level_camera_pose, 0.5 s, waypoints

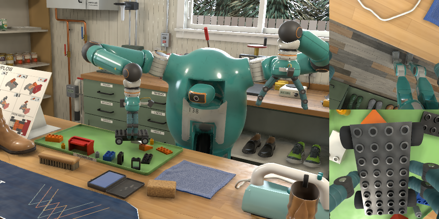R -111 463 1344, 0 100 0, 14 0 -99, 58, tips 0 -38 145, 12 37 146, -12 37 146. L 403 286 1184, 1 100 0, -99 1 17, 126, tips 0 75 145, 12 -74 147, -12 -74 147. Base. Camera 541, 1 26 96, 100 -4 0
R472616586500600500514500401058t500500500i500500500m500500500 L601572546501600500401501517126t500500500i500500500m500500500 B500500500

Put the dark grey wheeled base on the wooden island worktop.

R493616580501600500574499432043t500518497i500486498m500486498
